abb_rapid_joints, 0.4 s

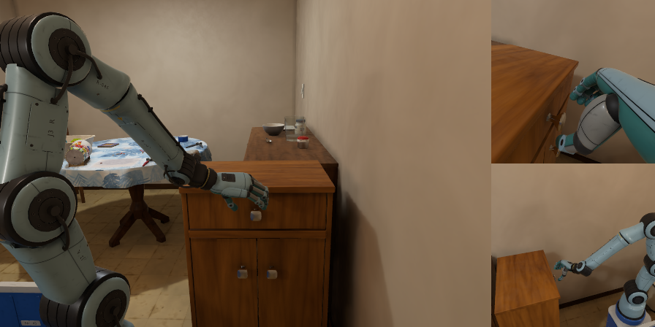R joints -69 -18 26 128 79 -38 -21, 547 432 112, 28 45 -85, 95 0 31, 74, tips 18 10 148, 25 101 149, 5 101 149, -15 102 145, -33 104 130. Camera 605 -524 495, -6 96 -26, 100 6 -3
MoveAbsJ [-69.0,-17.7,26.2,127.8,79.5,-38.3,-21.5], vmax, fine, tool0;
g_MoveTo 73.6;
Set_thumb [18.1,9.8,147.5];
Set_index [24.9,100.9,149.3];
Set_middle [4.8,101.5,148.9];
Set_ring [-14.8,102.0,144.7];
Set_little [-32.8,104.4,129.6];

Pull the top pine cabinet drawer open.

MoveAbsJ [-68.1,-14.0,30.5,124.0,73.5,-38.7,-14.6], vmax, fine, tool0;
g_MoveTo 61.2;
Set_thumb [18.1,16.8,147.5];
Set_index [24.9,95.0,149.3];
Set_middle [4.8,95.5,148.9];
Set_ring [-14.8,96.0,144.7];
Set_little [-32.7,96.4,129.7];
